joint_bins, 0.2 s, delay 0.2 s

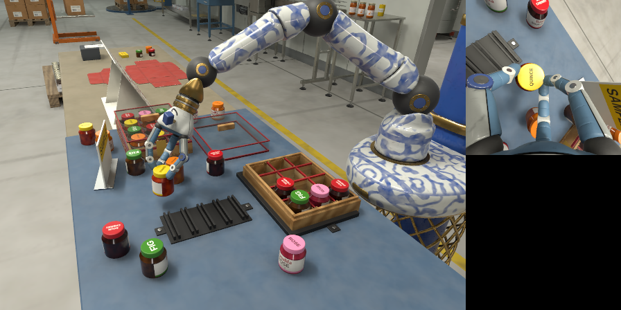R joints 39 51 33 74 1 31 43, 733 -139 106, 57 23 -79, 39 -92 2, 25, tips 0 -49 146, 6 4 145, -5 4 146. Torso joints 515. Base. Camera 882 579 545, -38 -78 -49, -90 43 2

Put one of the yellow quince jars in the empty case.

143 135 145 124 124 167 82 44 128 128 128 128 128 128 128 128 128 128 128 128 128
